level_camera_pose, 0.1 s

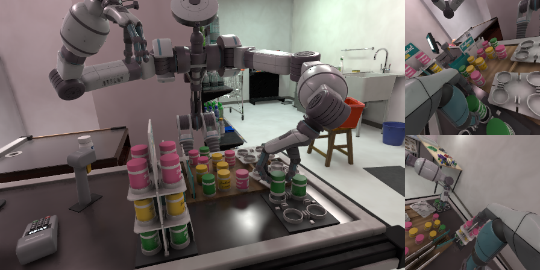R -224 -20 799, 0 100 0, 59 0 -81, 119, tips 21 -14 152, 30 130 154, 6 130 155. L 219 374 658, -1 100 1, 97 1 -26, 38, tips 21 -29 153, 30 -88 155, 6 -87 155. Camera 469, -2 31 95, 100 7 0
R444495450500600500559500419119t500500500i500500500m500500500 L555594415499600501597501474038t500500500i500500500m500500500

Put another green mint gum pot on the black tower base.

L555594415500600500596501474023t501489498i500508499m500504499
